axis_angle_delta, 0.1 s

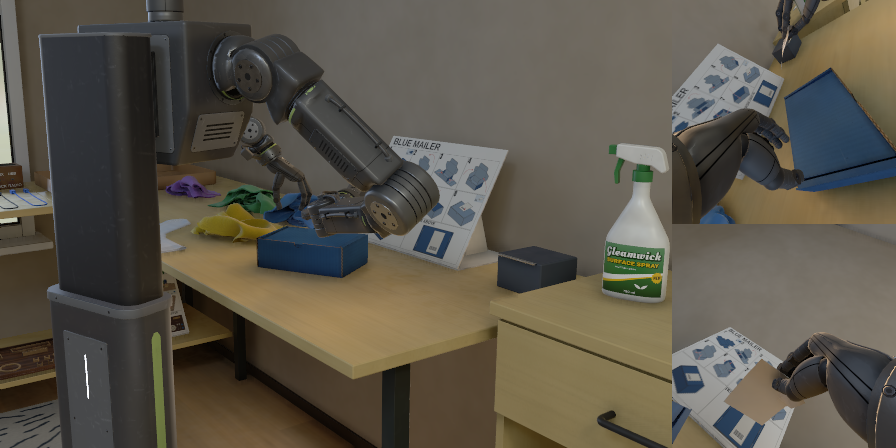R 477 -167 177, 88 6 -47, 47 -2 88, 0, tips 13 34 104, 18 42 105, 4 43 105, -10 39 101, -23 40 92. L 505 81 130, -1 1 -100, -45 89 1, 40, tips 13 -13 105, 17 -66 106, 3 -66 105, -11 -67 102, -23 -68 92. Base. Camera -928 -1033 478, 81 55 -21, 56 -83 0

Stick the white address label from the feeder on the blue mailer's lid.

right position: -0.3 6.7 -0.1; rotation: 0.00 0.01 1.00 5.5; thumb: 0.2 1.3 -0.4; index: -0.1 -0.8 -0.3; middle: 0.0 -0.4 -0.2; ring: 0.0 0.0 0.0; little: 0.0 0.0 0.0
left position: 0.0 0.0 0.0; rotation: -0.96 -0.27 -0.11 0.1; gripper: 4.0; thumb: 0.0 0.0 0.0; index: 0.0 0.0 0.0; middle: 0.0 0.1 0.0; ring: 0.0 0.0 0.0; little: 0.0 0.0 0.0
base: 0.0 0.0 0.0
